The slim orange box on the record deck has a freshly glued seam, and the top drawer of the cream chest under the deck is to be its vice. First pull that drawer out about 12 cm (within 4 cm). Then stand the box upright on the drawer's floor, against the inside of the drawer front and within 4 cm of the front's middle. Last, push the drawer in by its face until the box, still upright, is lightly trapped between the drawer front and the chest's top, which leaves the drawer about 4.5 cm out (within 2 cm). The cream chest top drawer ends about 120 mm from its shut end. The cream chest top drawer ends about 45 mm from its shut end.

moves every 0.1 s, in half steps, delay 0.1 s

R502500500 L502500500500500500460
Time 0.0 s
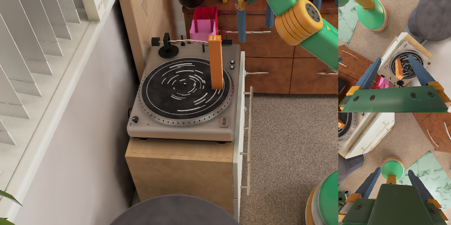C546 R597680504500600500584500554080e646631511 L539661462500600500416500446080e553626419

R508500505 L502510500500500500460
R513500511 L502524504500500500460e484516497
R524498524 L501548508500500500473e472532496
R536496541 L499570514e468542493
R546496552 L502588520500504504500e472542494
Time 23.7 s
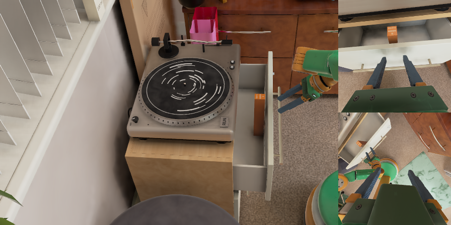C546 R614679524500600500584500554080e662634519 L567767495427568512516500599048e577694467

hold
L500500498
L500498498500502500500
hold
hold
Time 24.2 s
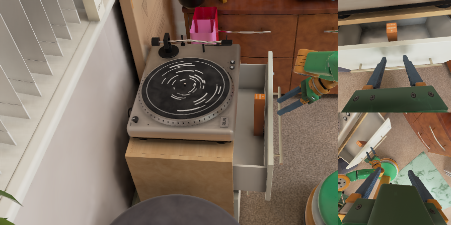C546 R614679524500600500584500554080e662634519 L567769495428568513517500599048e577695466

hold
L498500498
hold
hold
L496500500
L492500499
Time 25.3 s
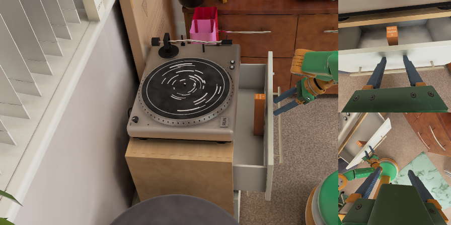C546 R614679524500600500584500554080e662634519 L563770495428569513517500599048e575695466

L449500507e475502486
L437500510e473500486
L431500510
L431500510501500506500
L435500510
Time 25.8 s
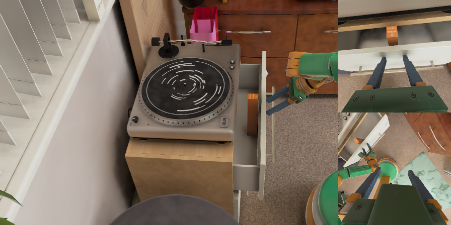C546 R614679524500600500584500554080e661634518 L556770496430570512517500599048e570694463

L441500509
L447500507
L453500506
L459500506
hold
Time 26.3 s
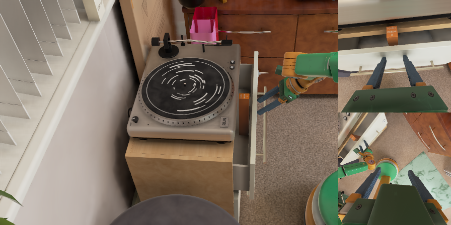C546 R614679524500600500584500554080e661634519 L550770498430570512517500599048e566693462

L470500503
hold
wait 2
L470500503
L468500503
L467500505
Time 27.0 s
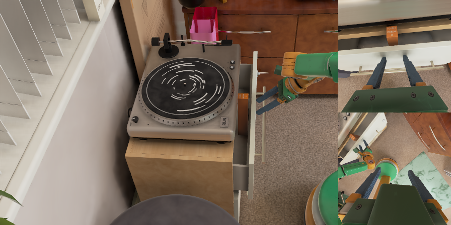C546 R615679524500600500584500554080e661634519 L549770498430570512517500599048e566693462

L467500505
L467500505
L467500505
L467500505
L467500505
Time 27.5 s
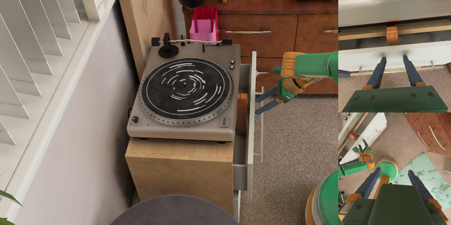C546 R615679524500600500584500554080e661634519 L548770498430570512517500599048e566693462

L467500505
L467500505
L465500505
hold
hold
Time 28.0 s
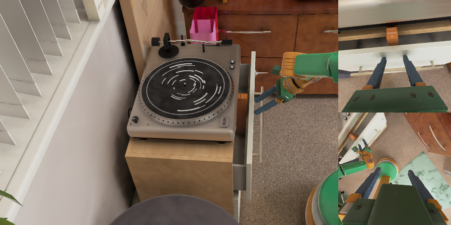C546 R615679524500600500584500554080e661634519 L547770498430570512517500599048e565693462

hold
L480498502501500506532
L492494501
L515484491
L539470487
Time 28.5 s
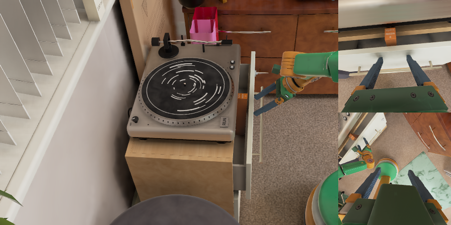C546 R614679524500600500584500554080e661634519 L547769499429569512517500599079e566693462

L553448489
R506498499 L549432490
R504500498 L537434493
L522444496
R500500498 L510458497
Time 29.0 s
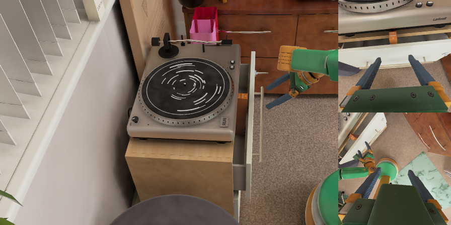C546 R614679524500600500584500554080e662634519 L558756496428568513518500598080e564688464

R498500498 L504474496e497482508
L502486498
hold
hold
hold
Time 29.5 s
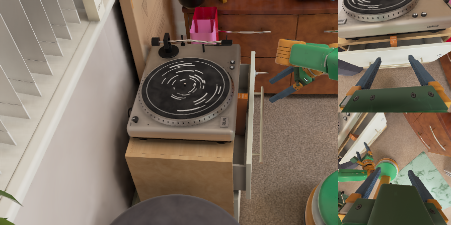C546 R614679524500600500584500554080e662634519 L559750496428568513517500599080e563684466

hold
hold
hold
hold
hold
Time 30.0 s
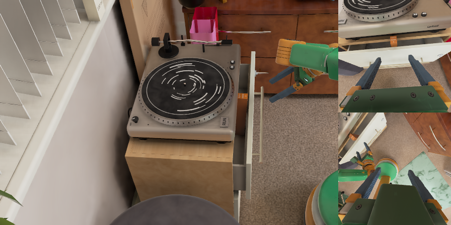C546 R614679524500600500584500554080e662634519 L559750496428568513517500599080e564684466

hold
hold
hold
hold
hold
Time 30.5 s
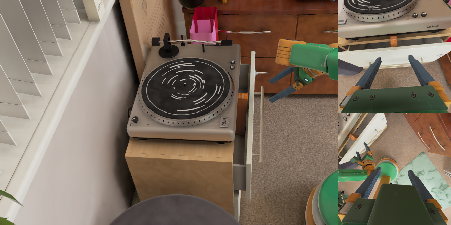C546 R614679524500600500584500554080e662634519 L559750496428568513517500599080e564684466

done
